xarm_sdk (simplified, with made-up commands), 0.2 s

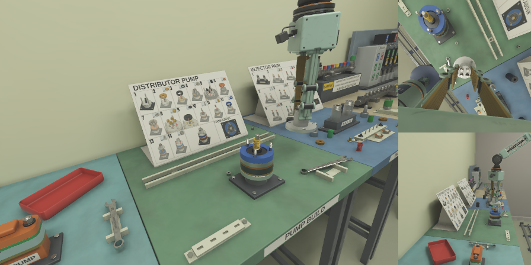R 487 -541 166, -1 -1 -100, -1 -100 1, 39. Base. Camera 695 54 344, 17 -91 -37, -99 -15 -9
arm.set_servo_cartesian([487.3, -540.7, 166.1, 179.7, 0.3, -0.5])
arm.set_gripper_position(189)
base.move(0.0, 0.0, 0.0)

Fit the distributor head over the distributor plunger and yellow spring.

arm.set_servo_cartesian([526.2, -505.1, 195.1, 180.1, 0.1, -3.5])
arm.set_gripper_position(153)
base.move(0.0, 0.1, 0.0)
